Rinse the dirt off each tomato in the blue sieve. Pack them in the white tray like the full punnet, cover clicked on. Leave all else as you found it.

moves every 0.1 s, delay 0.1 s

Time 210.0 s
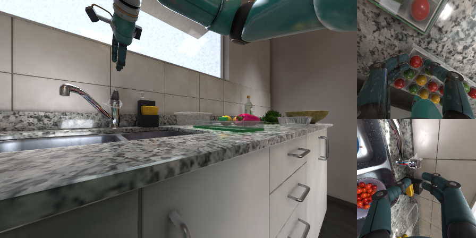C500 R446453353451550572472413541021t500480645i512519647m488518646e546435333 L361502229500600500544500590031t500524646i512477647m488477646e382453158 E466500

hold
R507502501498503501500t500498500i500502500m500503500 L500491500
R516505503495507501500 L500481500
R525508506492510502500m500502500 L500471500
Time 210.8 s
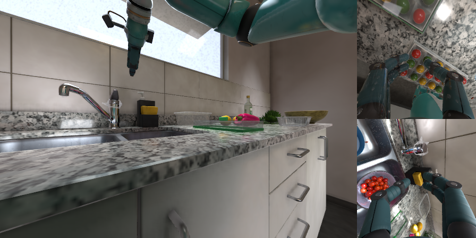C500 R459457356463559572484420558025t500478645i512521647m488521647e553436333 L361489228500600500544500590031t500524646i512477647m488477646e381451160 E466500

R534510508489515502500
R534510508489514502500
R534510509489514502500 L500500500
R534510509489515502500
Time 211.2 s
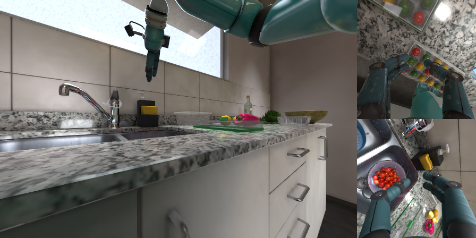C500 R476462360477571567503432573025t500478645i512521647m488521647e563438333 L361486228500600500544500590031t500524646i512477647m488477646e381451161 E466500

R534510509489515502500
R534510508489514503500e521503495
R533510508489514503500
R534510509489515503500
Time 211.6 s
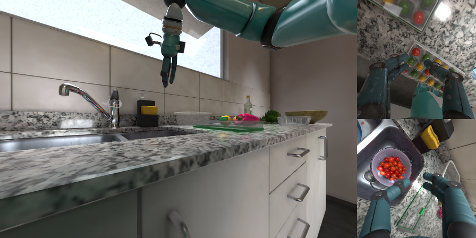C500 R489466363487579559520443580025t500478645i512521647m488521647e570440332 L361486228500600500544500590031t500524646i512477647m488477646e381451161 E466500

R534511510489515502500
R534510509489514502500
R534510509489514502500
R535510508489514502500
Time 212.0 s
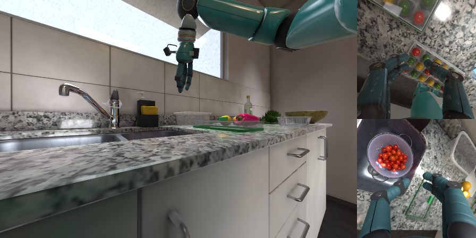C500 R504470366495588548540458582025t500478645i512521647m488521647e578443330 L361486228500600500544500590031t500524646i512477647m488477646e381451161 E466500

R534511509489514503500
R534510509489515503500
R535510509489515502500
R535510509489514502500
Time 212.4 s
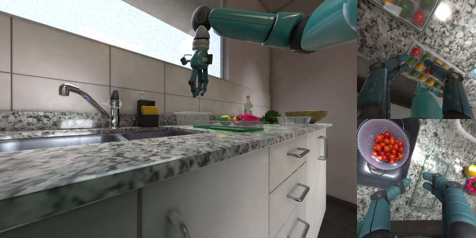C500 R521476370501595531560475576025t500478645i512521647m488521647e588446326 L361486228500600500544500590031t500524646i512477647m488477646e381451161 E466500

R534511509489514502500
R534511509489514502500
R535511509489514503500
R534510509490514503500
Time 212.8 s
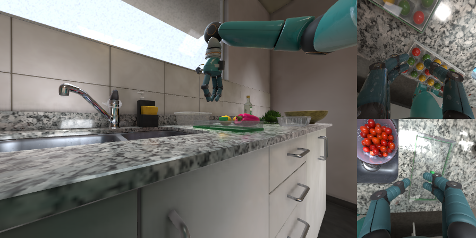C500 R534480373502599517574487566025t500478645i512521647m488521647e592448324 L361486228500600500544500590031t500524646i512477647m488477646e381451161 E466500

R532509508491513502500
R525507507492510501500
R518506505494507501500
R509503502497504500500
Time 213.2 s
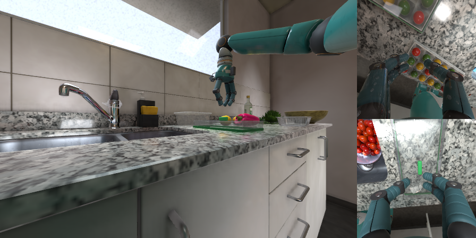C500 R548484377500600501586499551025t500478645i512521647m488521647e595450322 L361486228500600500544500590031t500524646i512477647m488477646e381451161 E466500

hold
R499500500
hold
hold
